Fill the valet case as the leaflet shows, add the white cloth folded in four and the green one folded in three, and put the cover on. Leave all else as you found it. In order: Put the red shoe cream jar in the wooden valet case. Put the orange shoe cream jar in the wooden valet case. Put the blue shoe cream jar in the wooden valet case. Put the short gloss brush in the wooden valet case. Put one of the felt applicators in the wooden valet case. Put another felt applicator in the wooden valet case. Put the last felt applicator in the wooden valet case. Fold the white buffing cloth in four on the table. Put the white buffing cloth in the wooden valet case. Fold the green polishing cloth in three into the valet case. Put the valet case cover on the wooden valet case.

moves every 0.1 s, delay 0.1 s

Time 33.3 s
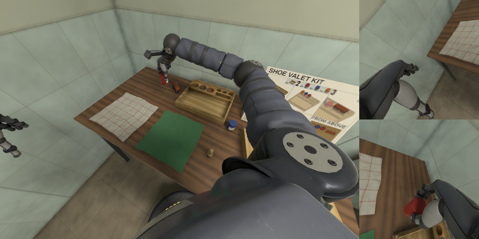C552 R483595406501600500459500591034t515521624i524569626m506569625r490543556l478542551e565557345 L372581297500600500553500415096t515512623i521394624m504394625r487393622l472396602e376583215 E468552

R548509513500517500500
R549510513500517500500e525500492
R549509513500517500500e523498492
R549509513500518500500e520500492
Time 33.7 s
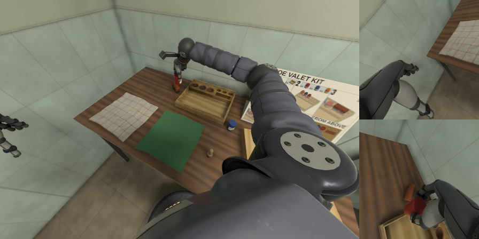C552 R504599412500600500484500599034t515521624i524569626m506569625r490543556l478542551e576557342 L372581297500600500553500415096t515512623i521394624m504394625r487393622l472396602e376583215 E468552

R549510513500518500500e517500493
R548510514500517500500e517499492
R548510514500517500500
R549510513500518499500
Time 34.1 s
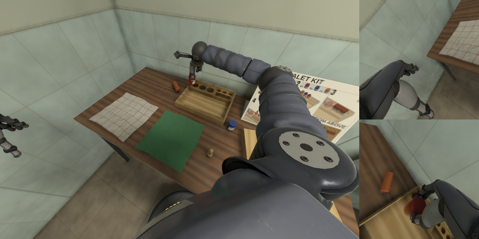C552 R525604418500600500511500599034t515521624i524569626m506569625r490543556l478542551e584557338 L372581297500600500553500415096t515512623i521394624m504394625r487393622l472396602e375583215 E468552

R549509513500518499500
R548510513500517500500
R546512513500516500500
R537519510500514500500
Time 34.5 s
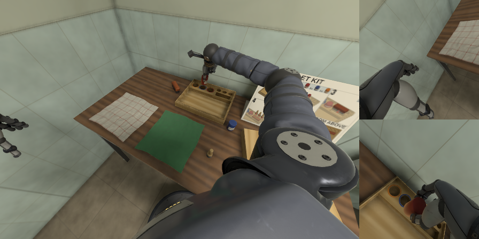C552 R546608424500600500537500593034t515521624i524569626m506569625r490543556l478542551e587558336 L372581297500600500553500415096t515512623i521394624m504394625r487393622l472396602e375583215 E468552

R527525507500510500500
R515526504500505499500
R505521502501502499500
R500511500
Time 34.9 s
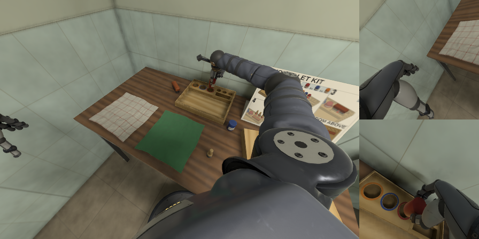C552 R557619426500600499548500588034t515521624i524569626m506569625r490543556l478542551e586562336 L372581297500600500553500415096t515512623i521394624m504394625r487393622l472396602e375583215 E468552

R500503499
hold
hold
hold
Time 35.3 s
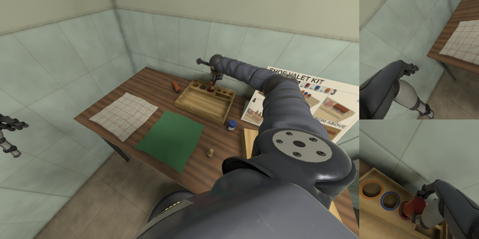C552 R557621427500600500549500587034t515521624i524569626m506569625r490543556l478542551e587562336 L372581297500600500553500415096t515512623i521394624m504394625r487393622l472396602e375583215 E468552

hold
R499501500
R499503500
R499505500
R499505500
R500505499e499497502
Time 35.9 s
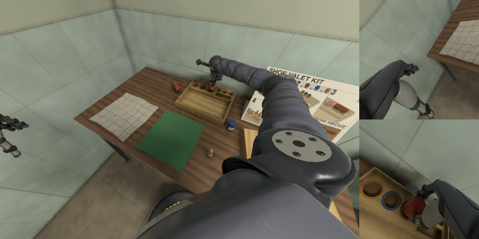C552 R556623427500600500549500587034t515521624i524569626m506569625r490543556l478542551e586563336 L372581297500600500553500415096t515512623i521394624m504394625r487393622l472396602e375583215 E468552

R500505499e500499500
R500504500e500501499
R500506500
R500505500
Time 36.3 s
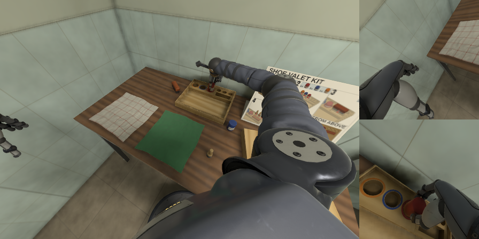C552 R556625427500600500549500587034t515521624i524569626m506569625r490543556l478542551e586562336 L372581297500600500553500415096t515512623i521394624m504394625r487393622l472396602e375583215 E468552

R500505500
R500505500
R500505499
R500505499
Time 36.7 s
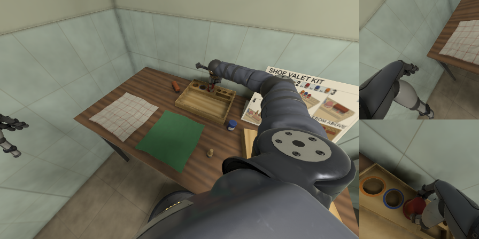C552 R556628427500600500549500587034t515521624i524569626m506569625r490543556l478542551e585564336 L372581297500600500553500415096t515512623i521394624m504394625r487393622l472396602e376583215 E468552

R500505500i498484495
R500505500
R499505500
R500503500
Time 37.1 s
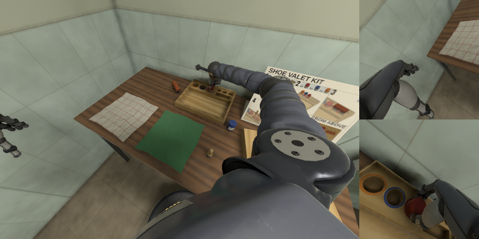C552 R556630427500600500549500587033t515520624i524569625m506569625r490543556l478542551e585564336 L372581297500600500553500415096t515512623i521394624m504394625r487393622l472396602e375583215 E468552

R500502499
hold
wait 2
Lr500503501
Li501500500m501500500r500525500l501510505
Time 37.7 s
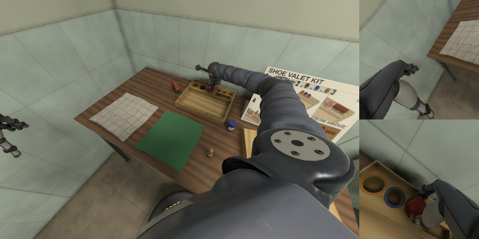C552 R556630427500600501549499587033t515520624i524569625m506569625r490543556l478542551e585565336 L372581297500600500553500415096t515512623i521394624m504394625r487394622l472396602e376583215 E468552

Li502500500m502500500r501555484l504540505
Li502500500r502558458l507562483
Rt504529491 Lr502536448l506550456
Lr501511463l503522457
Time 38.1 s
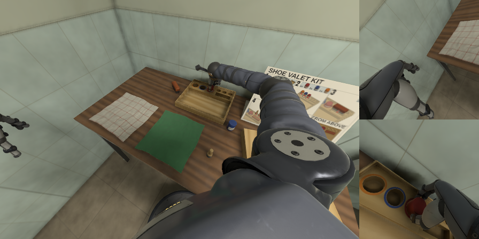C552 R556630427500600501549499587033t515520624i524569625m506569625r490543556l478542551e585565336 L372581297500600500553500415096t515512623i523395624m506394625r489456592l478452597e376583215 E468552

Lr501501485l500501478
Lr501500496l500500494
Rt502521495i498489497m500491497 Lt500495501i500508501m500505500l500500496
R500501500t500506499i499497499m500497499 Lt500488501i500515501m500512500r500500499
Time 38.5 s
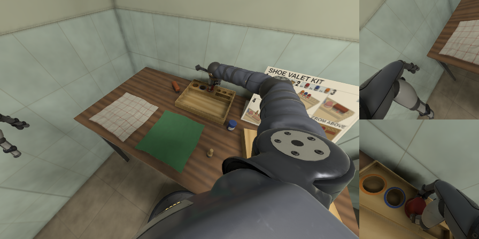C552 R556630427500600501549499587034t515520624i524569625m506569625r490543556l478542551e585565336 L372581297500600500553500415096t515511623i523397625m506395625r490460567l478462562e376583215 E468552

R500498500t500499500i500501500m500501500 Lt500488501m500512500
R500488500t500498500i500502500m500502500 Lt500494500i501504500m500505500
R498478498t500497500i500503500m500503500 Lt500496500i501501500m500505500
R487472492500497501500t500497500i500505500m500505500 Lt500490501i500505500m500505500r500500499l501499499
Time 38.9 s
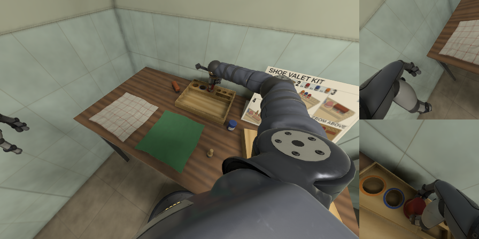C552 R556627426500600500549500587039t515517624i524571625m506571625r490543556l478542551e585564336 L372581297500600500553500415078t515500624i524408625m506406625r490460566l478461560e375583214 E468552

R474473484500493500500t500493500i500510500m500510500r500499502l500500503 Lt500498500i500501500m500503500r499500500
R464481478500490500500t500495500m500509500r500498506l501498505 Lr500500501
R458490475499489500500t500497500r500499504l501497506 Lr500500501
R457494473499488500500r500497504l500499503e499497501
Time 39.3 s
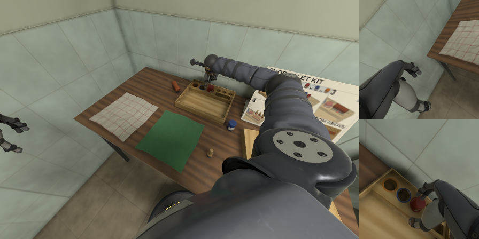C552 R541617418500600500537500593055t515512624i524581625m506581625r490541561l479540556e588561335 L372581297500600500553500415072t515497624i524410625m506409625r490460566l479460559e375583215 E468552

R456494473500488500500r500498503l500500502e496497503
R456493473500488500500t500501500r500499503l500500502e494499504
R455493473499488500500e491501505
R456494473499489500500r500500502e489501506
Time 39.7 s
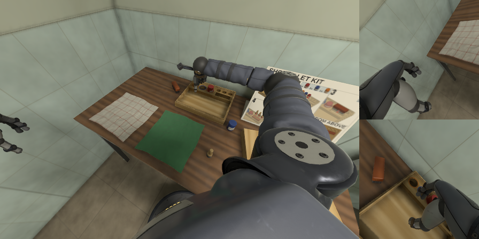C552 R522614406500600500519500598055t515512624i524582625m506582625r490539564l478540558e585560337 L372581297500600500553500415073t515497624i524409625m506409625r490460566l479460559e375583215 E468552

R456494473500489501500r500500502l500499501
R456494473500488501500r500501501
R456493474499488500500r500501501
R456493474499488500500
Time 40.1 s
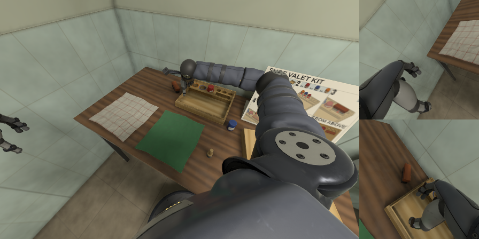C552 R502611394500600500501500600055t515512624i524582625m506582625r490540566l478539559e578561340 L372581297500600500553500415073t515497624i524409625m506409625r490460566l479460559e375583215 E468552

R456493473500488500500e477500509
R456494473500488500500e475499509
R456493473500489500500e472500509
R456494473500489500500
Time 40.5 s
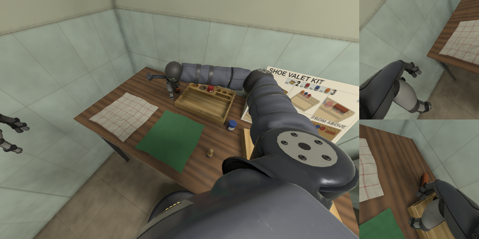C552 R483608382500600500484500599055t515512624i524582625m506582625r490540566l478539559e567562344 L372581297500600500553500415073t515497624i524409625m506409625r490460566l479460559e375583215 E468552

R456493474500488500500
R458493475500488500500
R463494477500490501500
R472496482499493501500e479497503
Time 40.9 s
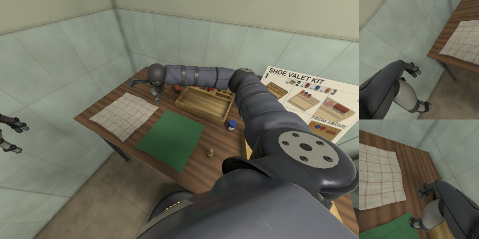C552 R465605371500600501467500594055t515512624i524582625m506582625r490540566l478539559e554563346 L372581297500600500553500415073t515497624i524409625m506409625r490460566l479460559e376583215 E468552

R481497488499495500500e485496502
R491498494500497500500
hold
hold
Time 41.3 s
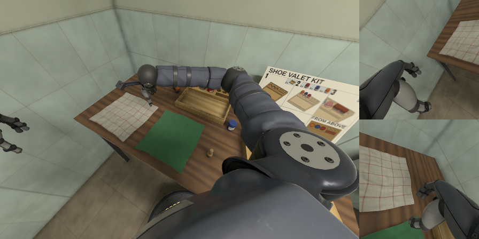C552 R460604368500600500463500593055t515512624i524582625m506582625r490540566l478539559e550562347 L372581297500600500553500415073t515497624i524409625m506409625r490460566l479460559e376583215 E468552

hold
R500500500 B501500498
B508500488
B520499470
